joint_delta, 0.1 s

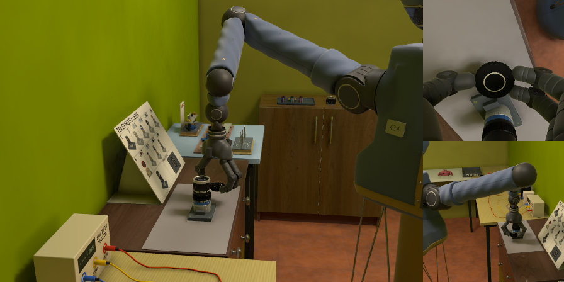R joints -15 112 4 136 -66 6 35, 463 -500 49, 1 0 -100, -28 96 0, 46, tips 0 -35 161, 15 34 161, -15 34 162. Torso joints 576. Base. Camera 1377 703 670, -57 -77 -29, -80 60 -1

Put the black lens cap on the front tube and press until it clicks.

R520533530494491559512485t500503499i500497500m500498499 B500500500
